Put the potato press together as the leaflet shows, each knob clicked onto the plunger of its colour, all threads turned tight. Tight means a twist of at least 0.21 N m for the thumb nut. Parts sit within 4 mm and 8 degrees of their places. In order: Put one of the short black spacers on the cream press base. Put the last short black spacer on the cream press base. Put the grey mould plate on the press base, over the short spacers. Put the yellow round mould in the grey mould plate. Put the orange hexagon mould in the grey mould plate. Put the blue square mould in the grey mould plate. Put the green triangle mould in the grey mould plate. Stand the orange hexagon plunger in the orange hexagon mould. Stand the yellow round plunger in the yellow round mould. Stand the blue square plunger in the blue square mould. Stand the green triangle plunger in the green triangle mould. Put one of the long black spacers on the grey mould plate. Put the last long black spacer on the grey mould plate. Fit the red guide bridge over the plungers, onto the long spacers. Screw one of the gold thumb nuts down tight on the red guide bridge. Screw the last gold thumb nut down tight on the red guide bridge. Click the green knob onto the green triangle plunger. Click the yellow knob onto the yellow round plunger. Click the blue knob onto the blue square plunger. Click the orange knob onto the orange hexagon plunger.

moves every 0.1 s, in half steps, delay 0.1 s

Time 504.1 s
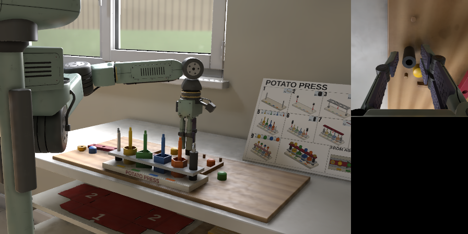C511 R516579553500600500454500411038e428527536

R500500500500500500475
hold
hold
hold
hold
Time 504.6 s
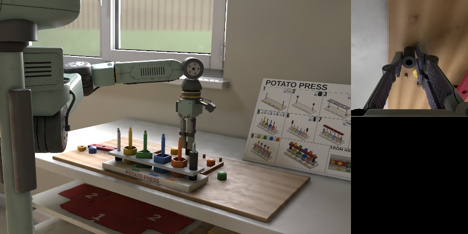C511 R516579553500600500454500411020e428527536

hold
hold
hold
R500496500500500500490
R499478501
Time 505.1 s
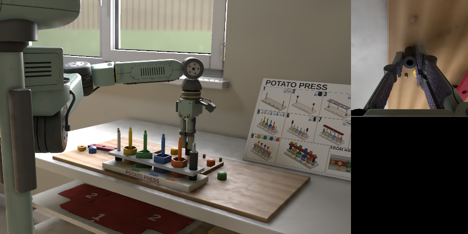C511 R516579553500600500454500411020e428527536

R496460498
R481450488
R463448477
R443450463
R428454452
